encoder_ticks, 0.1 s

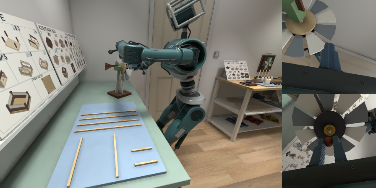R joints 59 97 -93 116 36 41 63, 414 -305 1023, 67 74 3, -66 57 48, 18. L joints 91 26 -84 100 -65 24 -112, 461 -136 1152, 11 -96 -27, 6 -27 96, 0. Torso joints 395. Base. Camera 286 948 1209, 2 -94 -34, -100 -3 4
2723,3154,990,3372,2459,2514,2765,18,3084,2339,1091,3183,1304,2319,777,0,395,0,0,2048

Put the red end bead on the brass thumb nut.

2727,3113,998,3361,2472,2496,2752,0,3001,2353,1111,3197,1336,2213,834,0,395,0,0,2048
